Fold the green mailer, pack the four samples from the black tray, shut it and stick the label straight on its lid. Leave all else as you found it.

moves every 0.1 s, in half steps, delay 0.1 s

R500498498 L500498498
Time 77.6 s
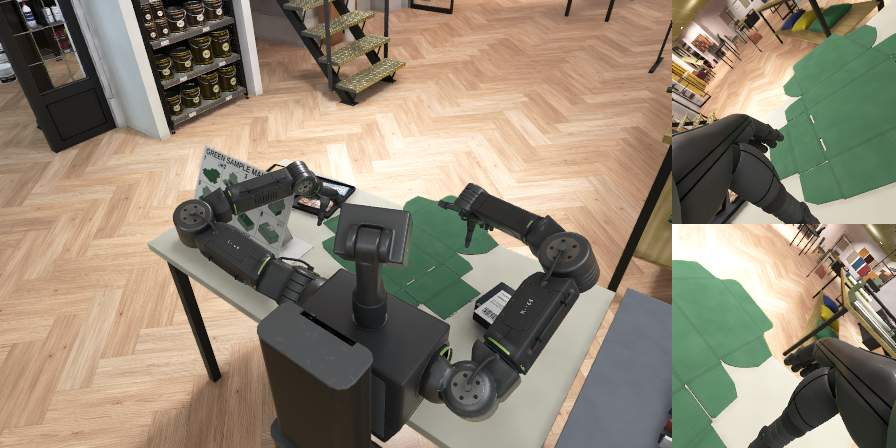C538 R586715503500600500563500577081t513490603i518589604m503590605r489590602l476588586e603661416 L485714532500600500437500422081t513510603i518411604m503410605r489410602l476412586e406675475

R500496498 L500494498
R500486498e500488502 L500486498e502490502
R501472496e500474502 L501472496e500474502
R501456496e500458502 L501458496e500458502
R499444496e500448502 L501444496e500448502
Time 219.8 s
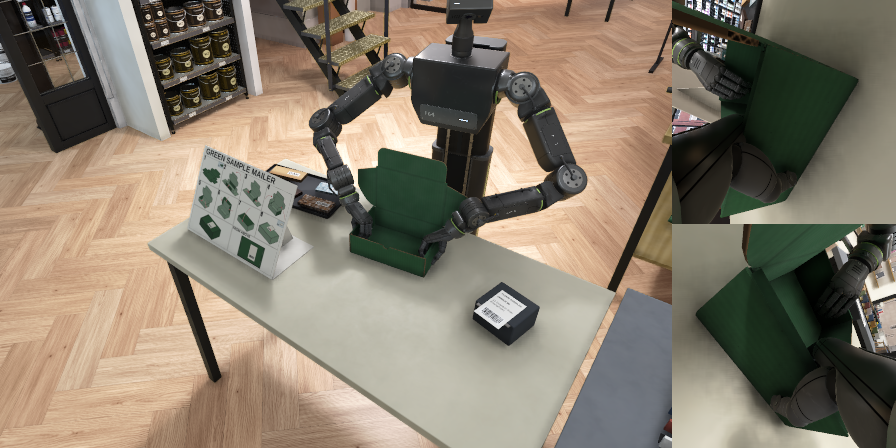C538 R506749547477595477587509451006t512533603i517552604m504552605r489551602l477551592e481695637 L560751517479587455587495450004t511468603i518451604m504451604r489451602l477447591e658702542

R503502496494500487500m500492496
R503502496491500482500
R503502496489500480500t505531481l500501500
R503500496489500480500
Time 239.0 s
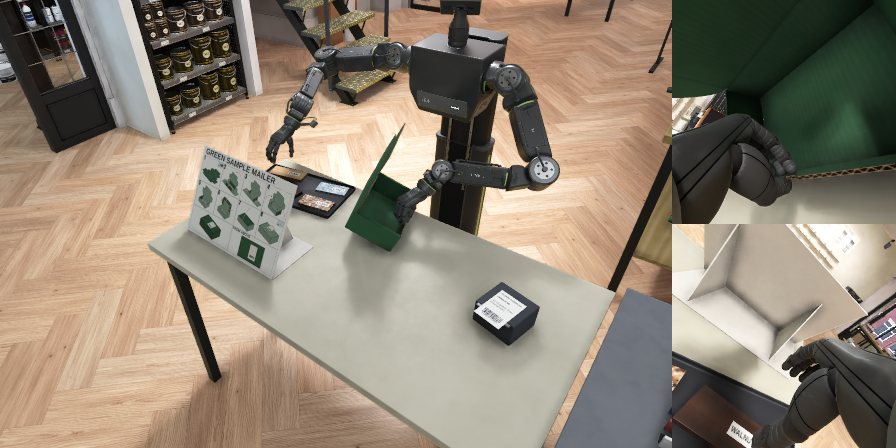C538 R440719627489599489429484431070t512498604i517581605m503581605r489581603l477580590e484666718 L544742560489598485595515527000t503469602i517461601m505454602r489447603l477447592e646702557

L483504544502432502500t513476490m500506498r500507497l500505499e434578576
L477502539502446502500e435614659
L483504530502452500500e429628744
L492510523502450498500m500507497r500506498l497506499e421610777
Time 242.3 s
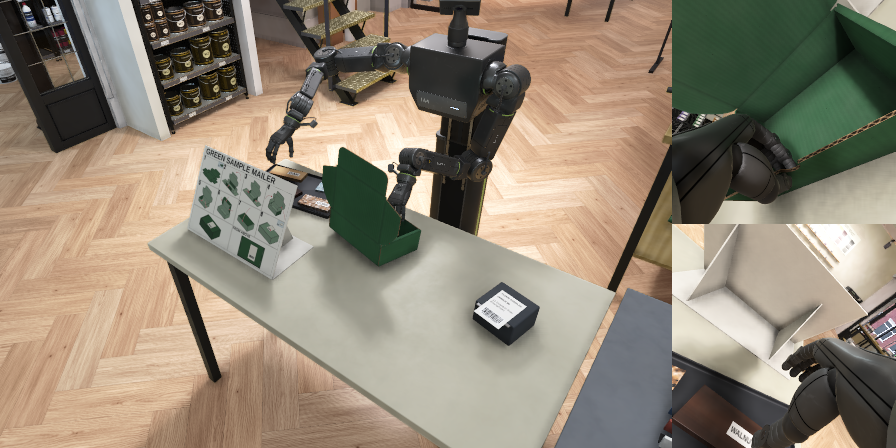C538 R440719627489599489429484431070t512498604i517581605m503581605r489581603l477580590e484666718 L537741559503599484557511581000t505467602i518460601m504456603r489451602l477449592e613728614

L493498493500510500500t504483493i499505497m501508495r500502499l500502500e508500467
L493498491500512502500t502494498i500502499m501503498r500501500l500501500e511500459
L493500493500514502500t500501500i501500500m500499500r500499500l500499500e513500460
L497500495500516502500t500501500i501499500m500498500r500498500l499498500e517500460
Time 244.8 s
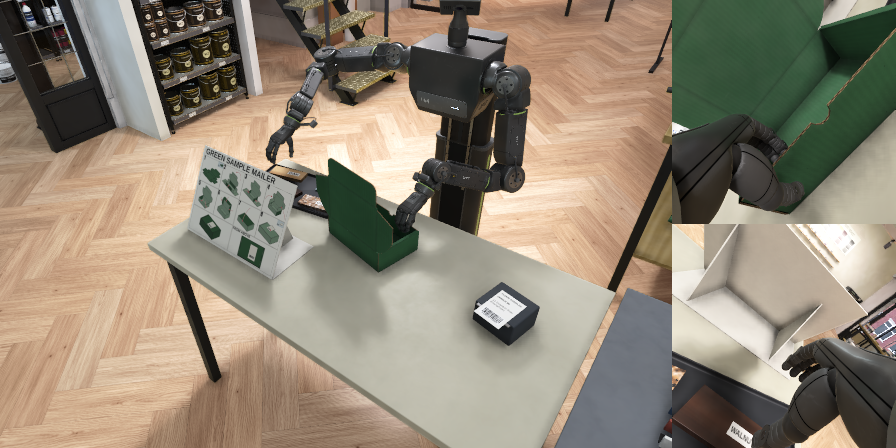C538 R440719627489599489429484431070t512498604i517581605m503581605r489581603l477580590e484666718 L544742549494598483583514554025t512480604i518442605m503442605r489441602l477439592e633726590

L520502528500492500500
L514500539500488500500
L509500544500486500500
L508500548500486500500
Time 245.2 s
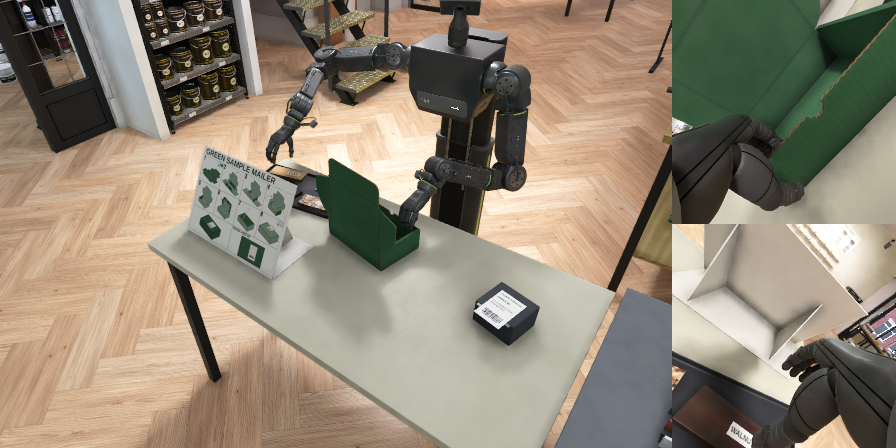C538 R440719627489599489429484431070t512498604i517581605m503581605r489581603l477580590e484666718 L547742553495598483580514558025t512480604i518441605m503442605r489441602l477439592e636727594

L507500546500486502500
L508500548500486500500
L507500546500486500500i500501500
L507500544500488500500
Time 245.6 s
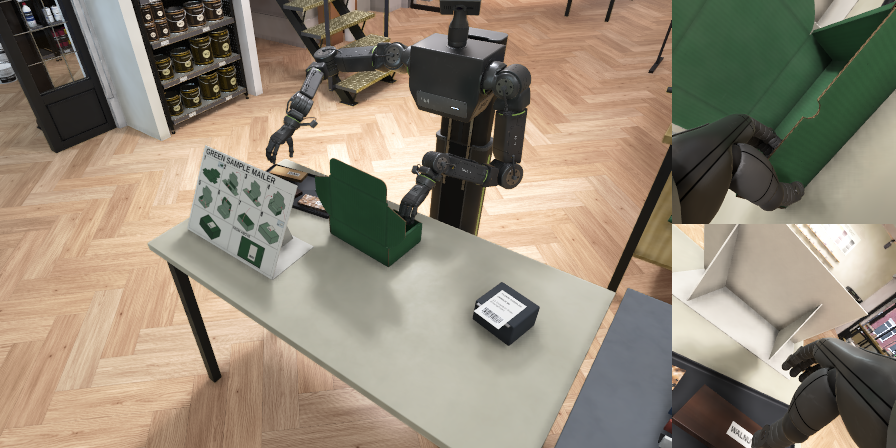C538 R440719627489599489429484431070t512498604i517581605m503581605r489581603l477580590e484666718 L548742560496598482576515564025t512480604i518441605m503442605r489441602l477439592e636728601

L506500539500488500500
L505500529
L505498521500494500500i500502500
hold
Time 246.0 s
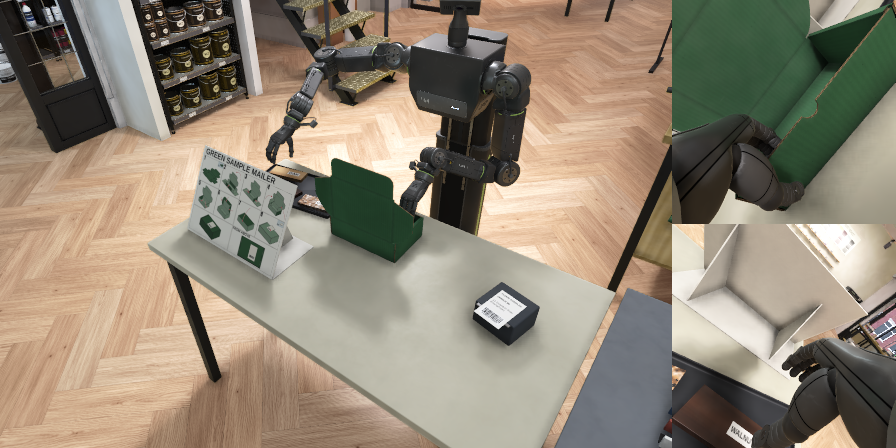C538 R440719627489599489429484431070t512498604i517581605m503581605r489581603l477580590e484666718 L548742566497598482572515568025t512480604i517441606m503442605r489441602l477439592e635729607

Li500502499
hold
Li500502499
hold
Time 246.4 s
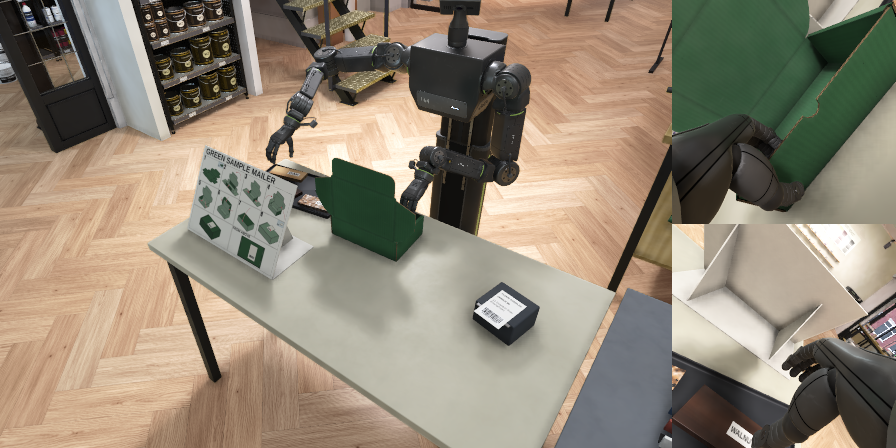C538 R440719627489599489429484431070t512498604i517581605m503581605r489581603l477580590e484666718 L549742567497598482571514569025t512480604i517443605m503442605r489441602l477439592e635729608

hold
R502510500t500499500i500501500 L501496496500504502500
R502526498 L497494491497508504500i501501500
R503548496502500498500 L496484487492514509500
R501564494505500495500 L497474483490520512500i500499501
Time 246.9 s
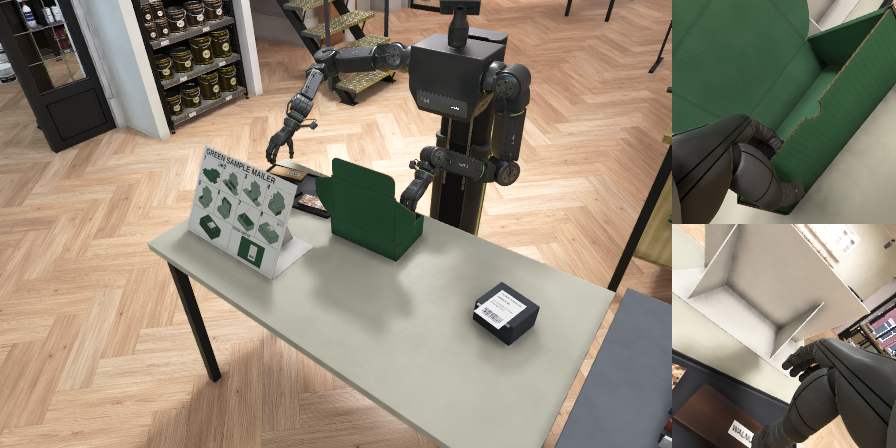C538 R440722627489599489429484431072t512497604i517581605m503581605r489581603l477580590e484667718 L548742566496598481572516567024t512480604i518443605m503442605r489441602l477439592e635729607

R501572494510500489500 L501458480487528516500
R501574496513500486500 L510446479487534518500t500503500i499496500m500497500r500497500l500497500
R501566496514500486500 L522440475487538518500t500505501i500494500m500495500r500495500l500495500
R502554498514500488500 L538436468488540512500
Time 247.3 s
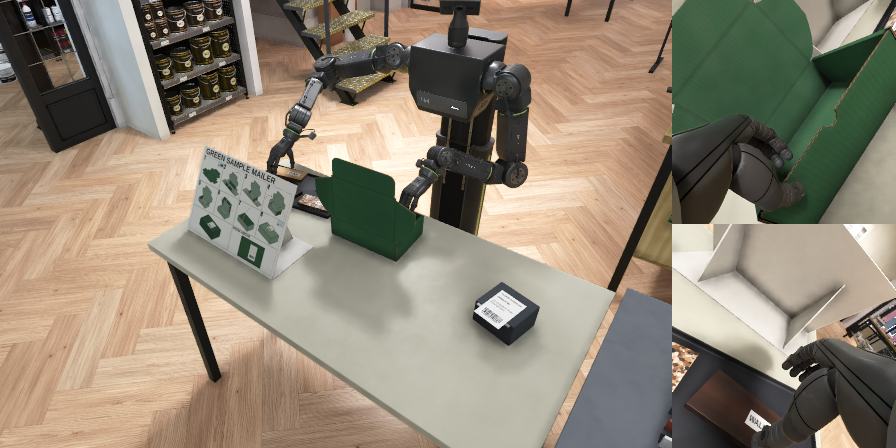C538 R440733626494600494428492431072t512497604i517582605m503581605r489581603l477580590e484673715 L548735563485596477580526554027t512481604i518441605m503441605r489440602l477438592e640728602

R502536498510500491500 L556438455491540505500t500503500i500497500
R502520498507500493500 L573442441495542495500
R502508500 L587446431498542488500
L591446428499544484500
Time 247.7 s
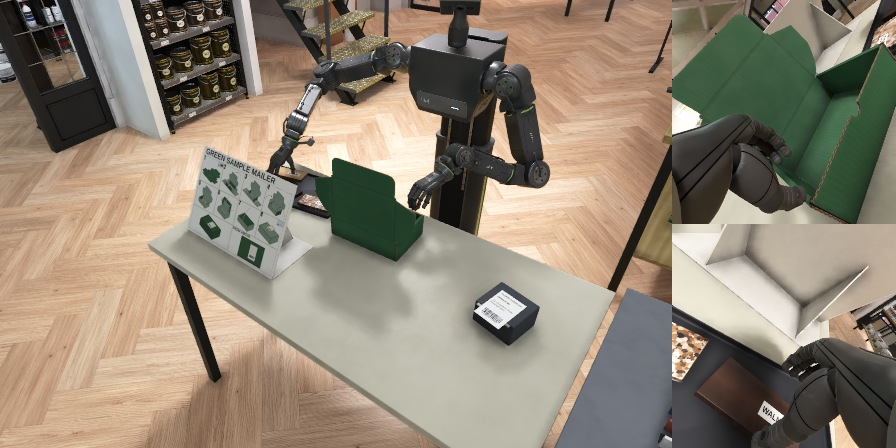C538 R440739626500600500428500430072t512497604i517582605m503581605r489581603l477580590e484677711 L556726555478595476589529534035t512484604i518437605m503437605r489436602l477434592e652722588

L591448428499542484500
L586450433499538484500
L572458445500532486500
L553468460500524490500
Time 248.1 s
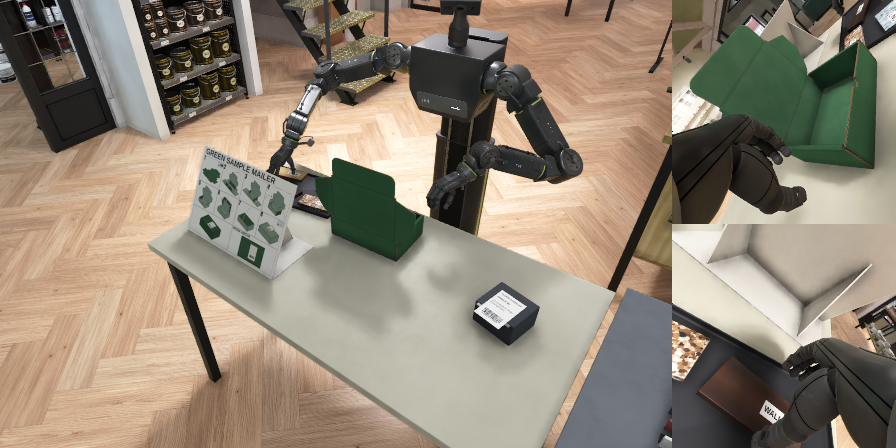C538 R440739626500600500428500430072t512497604i517582605m503581605r489581603l477580590e484678710 L570719544482596480597521513035t512485604i518437605m503437605r489436602l477434592e668706572

L532480477
hold
hold
hold
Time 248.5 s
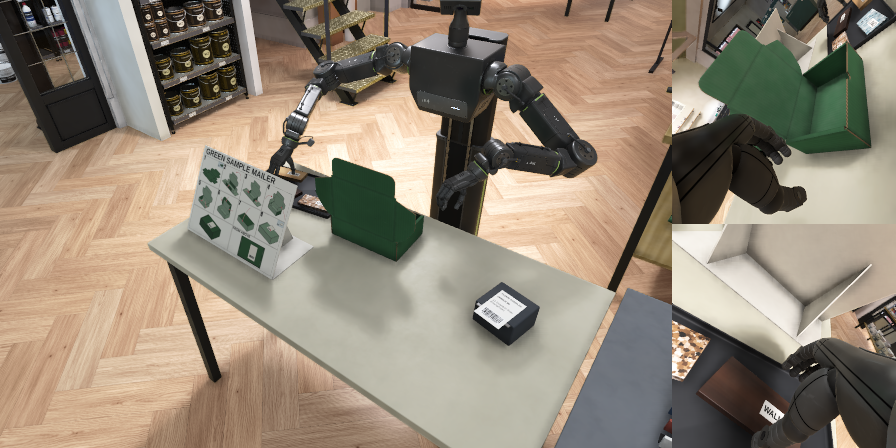C538 R440739626500600500428500430072t512497604i517582605m503581605r489581603l477580590e484678710 L575716540483597481598518505035t512485604i518437605m503437605r489436602l477434592e674696567

hold
L502500500
hold
hold
R500498502
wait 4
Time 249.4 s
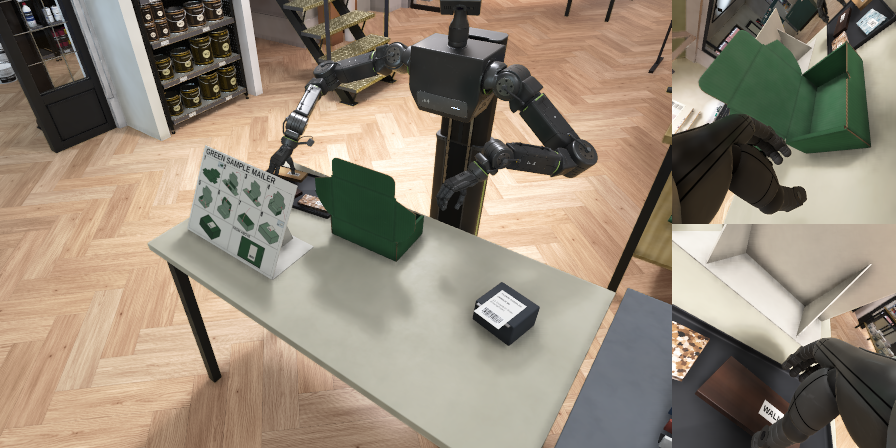C538 R440739626500600500428500430072t512497604i517582605m503581605r489581603l477580590e484678710 L575716540483597481598518505035t512485604i518437605m503437605r489436602l477434592e674696567

R502512500
R502526500
R502542500
R502552502
R502554502
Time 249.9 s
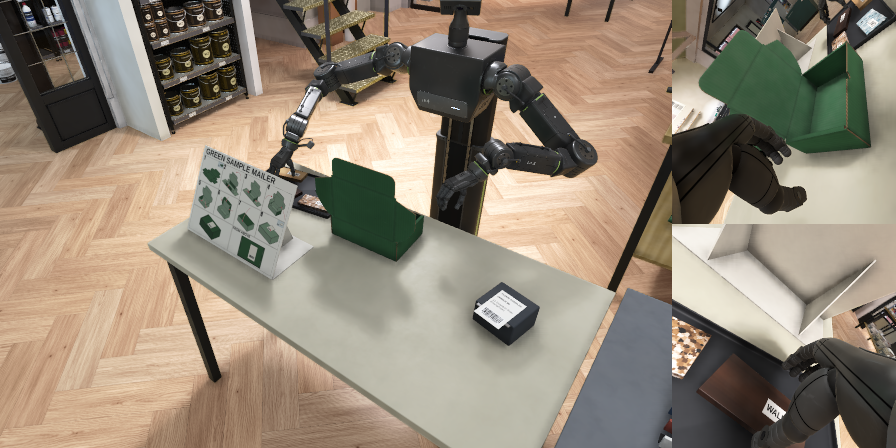C538 R440742626500600500428500430072t512497604i517582605m503581605r489581603l477580590e484679710 L575716540483597481598518505035t512485604i518437605m503437605r489436602l477434592e674696567

R502548502t500504500i500497500m500497500r500498500l499497501
R502534502t500506500i500494500m500495500r500496500l500495502
R504522501t500506500l500494502
Rt500506500i500495500m500495500r500496500l500495500
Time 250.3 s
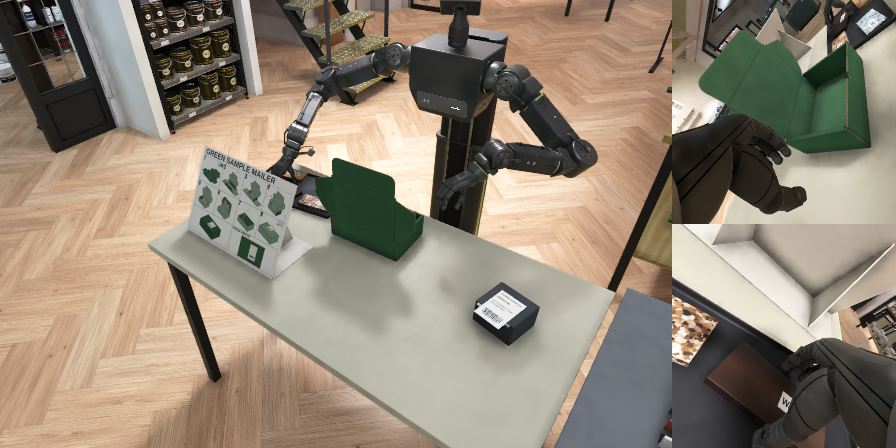C538 R440750626500600500428500430066t512500604i517579605m503579605r489580603l477576591e485683708 L575716540483597481598518505035t512485604i518437605m503437605r489436602l477434592e674696567

R502504500t500506500i500494500m500495500r500496500
Rt500506500m500495500r500496500l499497500
Rt500505500i500494500m500495500r500496500l499495500
Rt500506500i500497500m500499500r500494500l500498500
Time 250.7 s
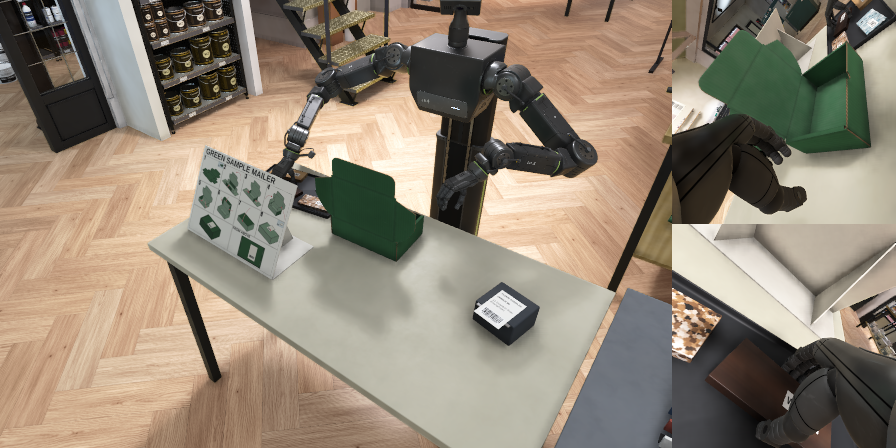C538 R440752626500600500428500430055t512506604i517573605m503573605r489575602l477571592e485684708 L575716540483597481598518505035t512485604i518437605m503437605r489436602l477434592e674696567

Rt501518499i500492500m500496499r500494500
R502488500t502529495i500486499m500494499
R502476500t502532494i500484499m500492499r501497499l500501500
R502452502t502532493i500482498m500491499l500499500
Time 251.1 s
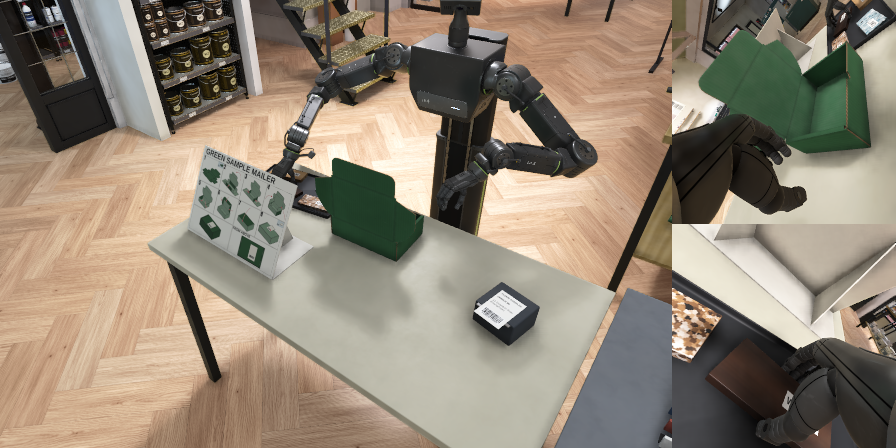C538 R440752626500600500428500430053t513507604i517572605m503572605r489572603l477568592e485684708 L575716540483597481598518505035t512485604i518437605m503437605r489436602l477434592e674696567

R502434502t501531493r501496499
R502426502m501490498
R502432500r500495500
R500450500
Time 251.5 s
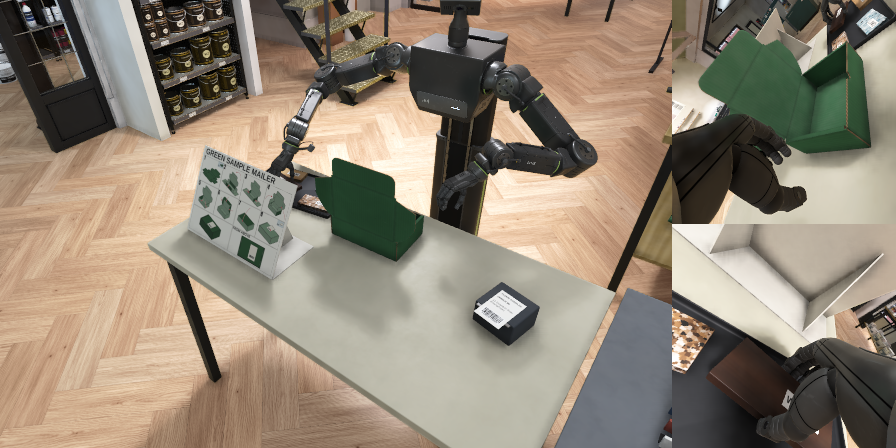C538 R440744626500600500428500430051t513508604i518572605m503572605r490572602l477568592e484680710 L575716540483597481598518505035t512485604i518437605m503437605r489436602l477434592e674696567

hold
hold
hold
hold
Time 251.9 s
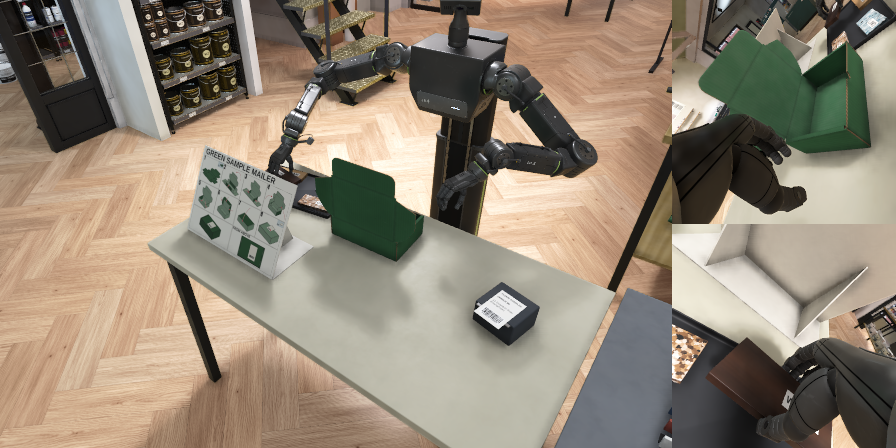C538 R440738626500600500428500430051t513508605i518572605m504572605r489572602l477568592e484677711 L575716540483597481598518505035t512485604i518437605m503437605r489436602l477434592e674696567

hold
R504484503495500503500
R506466501493500507500
R520448491488498512500
R536438478486496514500
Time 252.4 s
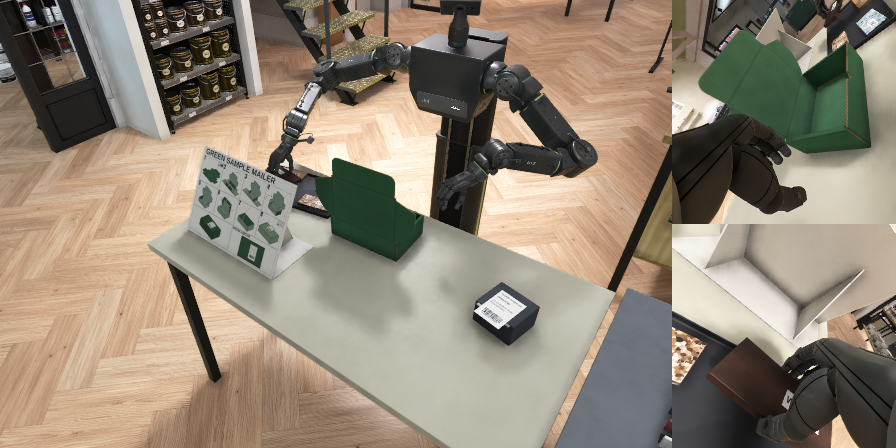C538 R440736626499600499428498430051t513508605i518572605m504572605r489572602l477568592e484676712 L575716540483597481598518505035t512485604i518437605m503437605r489436602l477434592e674696567

R564446456486494514500
R588460436488492510500t500531493m500490499
R611476417493490507500
R623488407493488505500
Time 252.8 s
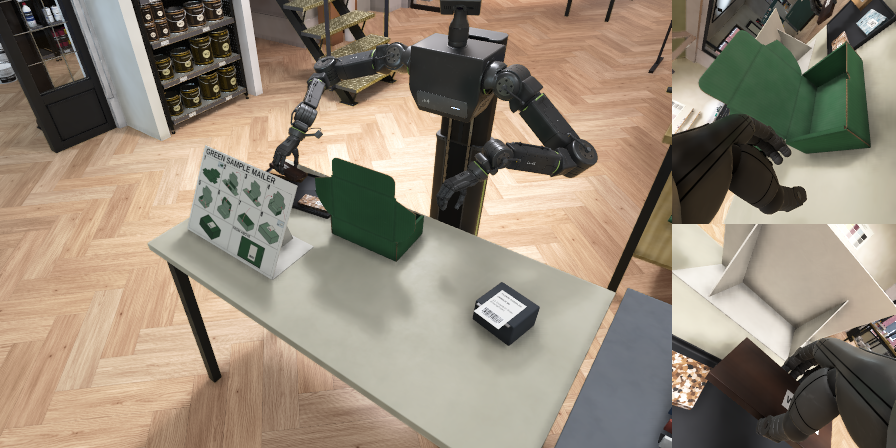C538 R447728620492599492430488429051t513508605i518572605m504572605r489572602l477568592e484675713 L575716540483597481598518505035t512485604i518437605m503437605r489436602l477434592e674696567

R630494402495488503500e502572427
R633496399495488503500e506576414
R635498399495488503500e512576403
R635496399495488503500e520576396
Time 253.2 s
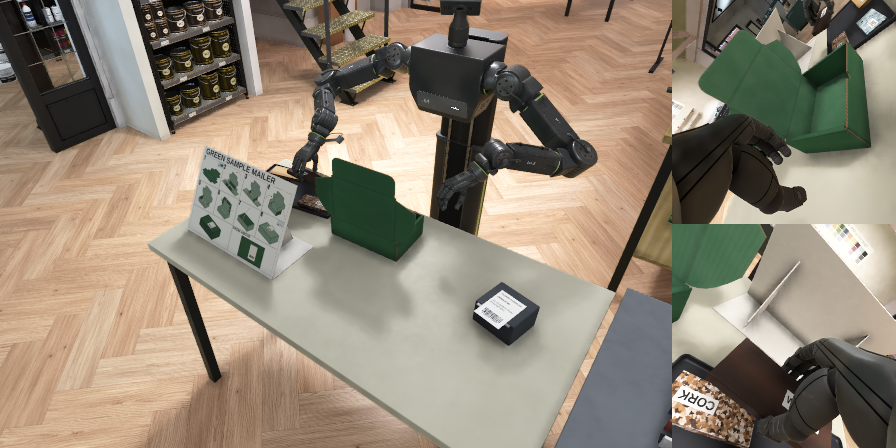C538 R466727605490599489435485425051t513508605i518572605m503572605r489573602l477568592e484685703 L575716540483597481598518505035t512485604i518437605m503437605r489436602l477434592e674696567

R635498399495488503500e527572389
R635498399495488503500e534566382
R633498399496486501500e541560379
R632498401496486501500e547552378
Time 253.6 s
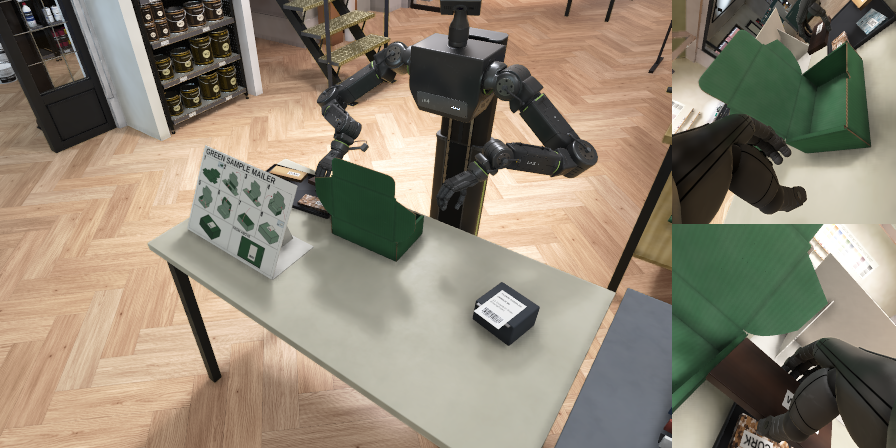C538 R487727588489598486440482422051t513508605i518572605m503572605r489573602l477568592e488697686 L575716540483597481598518505035t512485604i518437605m503437605r489436602l477434592e674696567

R632498401496486501500e545536376
R632500402496488501500e524494370
R616514414498492500500e511466374
R595532427505496497500e510462390
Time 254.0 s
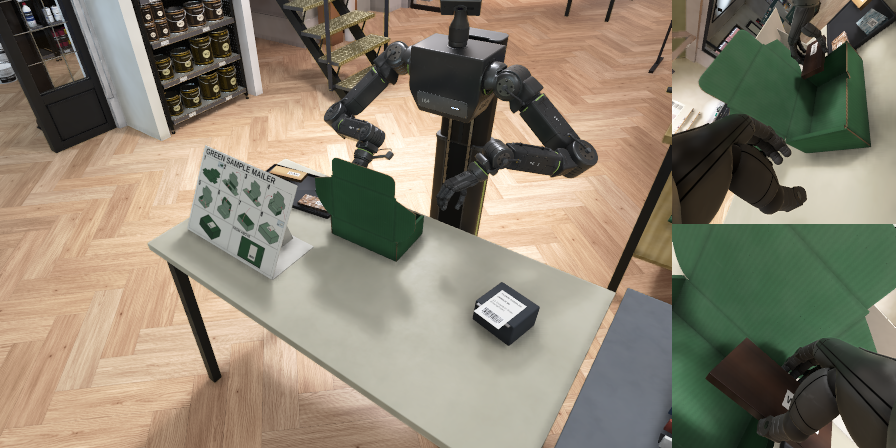C538 R508727572489598483446480418051t513508605i518572605m503572605r489573602l477568592e494703667 L575716540483597481598518505035t512485604i518437605m503437605r489436602l477434592e674696567

R563562450512502492500e522482418
R538586470518508487500e532504444
R516598487521510485500
R507600495523512484500
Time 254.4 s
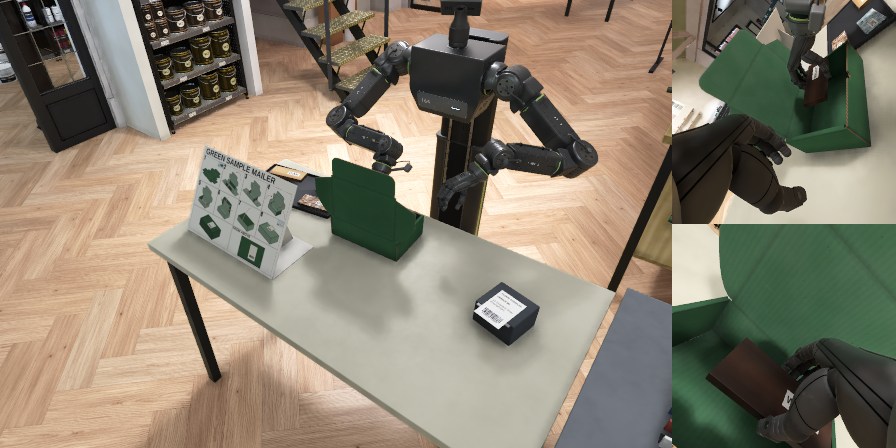C538 R519733562491599487446484417051t513508605i518572605m503572605r489573602l477568592e497699652 L575716539483597481598518505035t512485604i518437605m503437605r489436602l477434592e674696567

R502584500518510487500
R500564502
R500542502
R500524502502502498500t499531493
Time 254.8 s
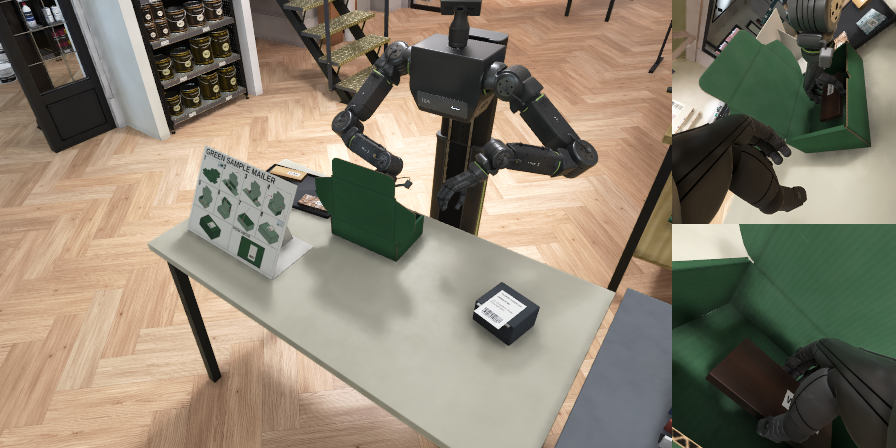C538 R521749561499600499441499420051t513508605i518572605m503572605r489573602l477568592e501703649 L575716540483597481598518505035t512485604i518437605m503437605r489436602l477434592e674696567

R500512502
hold
hold
hold
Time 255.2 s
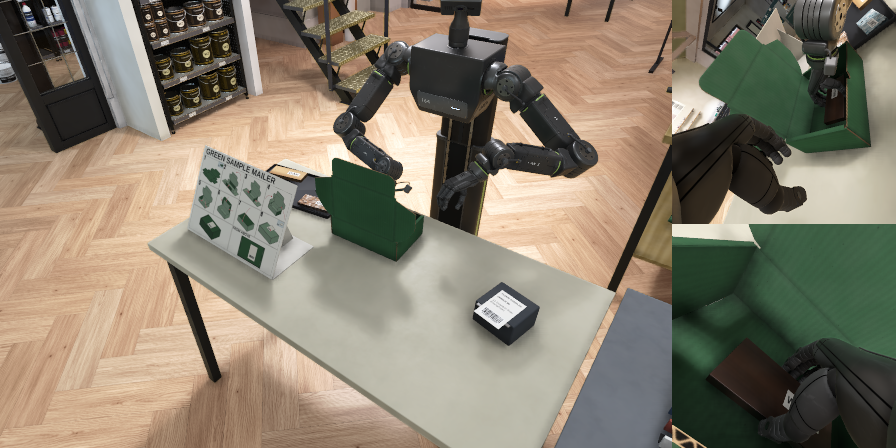C538 R521752561500600500440500420051t512508604i518572605m503573605r489573602l477568592e503704649 L575716540483597481598518505035t512485604i518437605m503437605r489436602l477434592e674696567

Rt500524496i500486499m500492499r501496500
Rt500508500i500495500m500497500r500499500
Rt500499500i500501500m500501500r500501500l500501500
Rt500499500l500502500
Rt500499500i500502500m500502500r500502500l500503500
Rt500499500i500502500m500503500r500503500l500503500
Rt500494500i500506500m500506500r500506500l500506500
Rt500490500i500510500m500510500r500509500l500510498
Rt501492500i500507500m500510500r500506500
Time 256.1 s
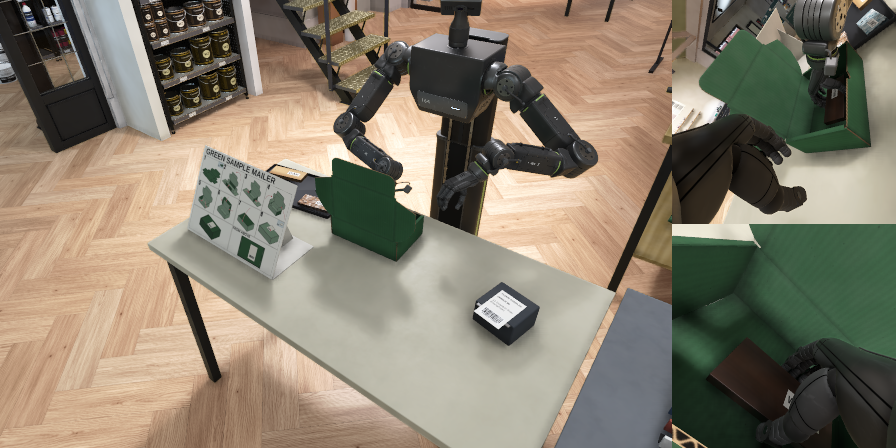C538 R521752561500600500440500420062t512503605i518578605m503578605r489578602l477574592e503704649 L575716540483597481598518505035t512485604i518437605m503437605r489436602l477434592e674696567

Rt501496500i500502500m500509500r500502500l500506498
Ri500498500m500504499
Rt500501500m500500499
Rm500497500
Rm500496500
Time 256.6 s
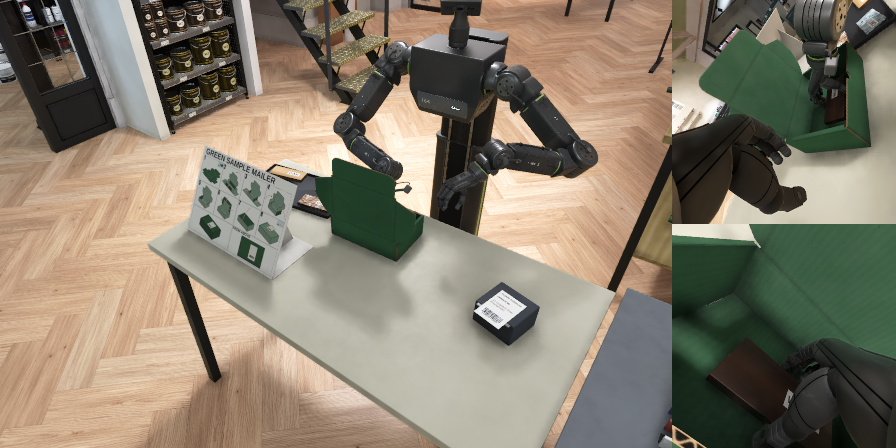C538 R521752561500600500440500420075t513497605i518581605m503587605r489582602l477581589e503704649 L575716540483597481598518505035t512485604i518437605m503437605r489436602l477434592e674696567

R500496502m500496501
R499486504498498502500m500497500
R499472504493496503500
R501440504487494508500
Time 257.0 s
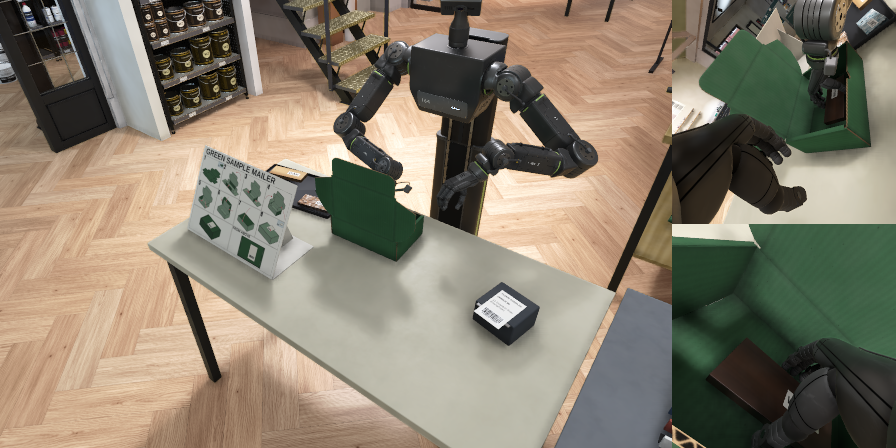C538 R521752561500600500440500420072t512497605i518581605m503582605r489582602l477581589e502704649 L575716540483597481598518505035t512485604i518437605m503437605r489436602l477434592e674696567

R499412506480490513500t500499500i500501500r500501500l499502499e469476513
R493390515477486516500m500501500e458468521
R483386528477486516500e450462534
R459408552484488511500e441464561
